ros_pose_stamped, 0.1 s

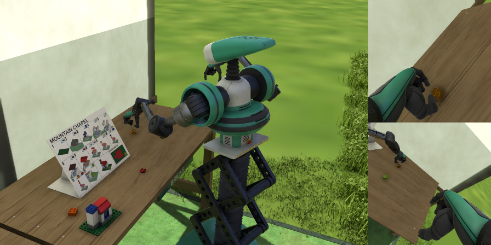R 441 -349 1093, 0 0 -100, 92 39 0, 49, tips 15 3 124, 15 91 125, 7 44 74, -10 40 66, -22 39 59. L 673 96 825, 0 0 -100, -100 -6 0, 13, tips 17 -27 106, 18 -66 108, 7 -43 74, -10 -40 66, -22 -39 60. Base. Camera -912 1282 1798, 63 -65 -43, -71 -71 3
right_pose: {position: {x: 0.4407, y: -0.3489, z: 1.0927}, orientation: {x: 0.551, y: 0.834, z: 0.001, w: 0.000}}
right_gripper: {position: 0.0488}
right_thumb: {thumb_x: 0.0149, thumb_y: 0.0035, thumb_z: 0.1243}
right_index: {index_x: 0.0148, index_y: 0.0909, index_z: 0.1249}
right_middle: {middle_x: 0.0066, middle_y: 0.0436, middle_z: 0.0741}
right_ring: {ring_x: -0.0098, ring_y: 0.0404, ring_z: 0.0661}
right_little: {little_x: -0.0216, little_y: 0.0387, little_z: 0.0594}
left_pose: {position: {x: 0.6728, y: 0.0964, z: 0.8247}, orientation: {x: -0.727, y: 0.686, z: 0.002, w: 0.002}}
left_gripper: {position: 0.0127}
left_thumb: {thumb_x: 0.0175, thumb_y: -0.0272, thumb_z: 0.1058}
left_index: {index_x: 0.0179, index_y: -0.0663, index_z: 0.1079}
left_middle: {middle_x: 0.0066, middle_y: -0.0433, middle_z: 0.0742}
left_ring: {ring_x: -0.0100, ring_y: -0.0404, ring_z: 0.0658}
left_little: {little_x: -0.0216, little_y: -0.0388, little_z: 0.0599}
base: {forward: 0.0000, left: 0.0000, turn_left: 0.000}

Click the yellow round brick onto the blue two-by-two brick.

right_pose: {position: {x: 0.4405, y: -0.3487, z: 1.0928}, orientation: {x: 0.551, y: 0.834, z: 0.002, w: 0.000}}
right_gripper: {position: 0.0489}
right_thumb: {thumb_x: 0.0146, thumb_y: 0.0037, thumb_z: 0.1248}
right_index: {index_x: 0.0148, index_y: 0.0907, index_z: 0.1249}
right_middle: {middle_x: 0.0066, middle_y: 0.0436, middle_z: 0.0742}
right_ring: {ring_x: -0.0098, ring_y: 0.0405, ring_z: 0.0662}
right_little: {little_x: -0.0214, little_y: 0.0384, little_z: 0.0593}
left_pose: {position: {x: 0.6721, y: 0.0961, z: 0.8218}, orientation: {x: -0.727, y: 0.686, z: 0.001, w: -0.001}}
left_thumb: {thumb_x: 0.0174, thumb_y: -0.0275, thumb_z: 0.1059}
left_middle: {middle_x: 0.0066, middle_y: -0.0433, middle_z: 0.0736}
left_ring: {ring_x: -0.0100, ring_y: -0.0404, ring_z: 0.0652}
left_little: {little_x: -0.0214, little_y: -0.0387, little_z: 0.0600}
base: {forward: 0.0002, left: -0.0002, turn_left: 0.000}
